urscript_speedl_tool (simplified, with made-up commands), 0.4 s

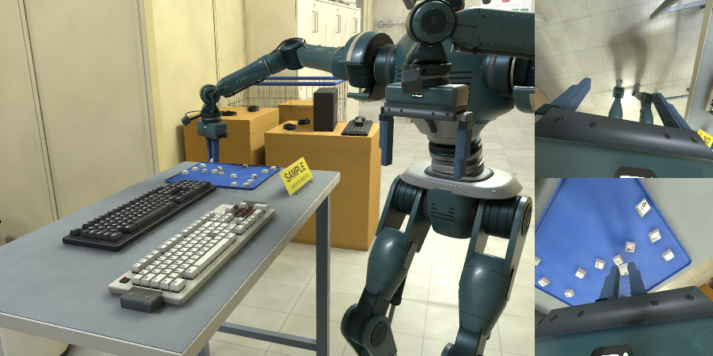R -187 367 1539, 0 100 0, -62 0 78, 17. L 233 191 725, 0 100 0, -72 0 70, 110. Base. Camera 419, -1 28 96, 100 3 0

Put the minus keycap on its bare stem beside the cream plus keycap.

right: speedl(in_tool([0.128, -0.242, -0.027, -0.01, -0.02, -1.37]), a=5)
right: rq_move(225)
left: speedl(in_tool([0.000, 0.000, 0.000, 0.00, 0.00, 0.00]), a=5)
left: rq_move(0)
set_base([0.000, 0.000, 0.000])
